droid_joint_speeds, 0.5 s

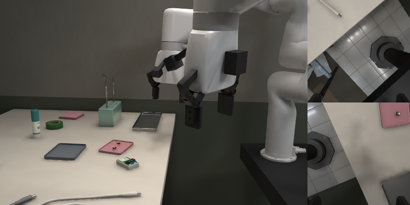R joints 35 -15 -24 130 -2 58 -49, 472 -244 139, 7 9 -99, 88 -48 2, 89. L joints 52 -26 -31 126 -9 75 -19, 415 216 203, 0 -8 -100, -71 -70 6, 89. Camera 513 770 347, 1 -98 -22, -100 -1 0

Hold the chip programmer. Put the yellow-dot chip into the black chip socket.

[-0.02, 0.15, 0.06, -0.10, 0.03, -0.05, 0.37, 0.11, -0.05, -0.02, 0.08, 0.18, 0.03, -0.37, 0.32, 0.00]
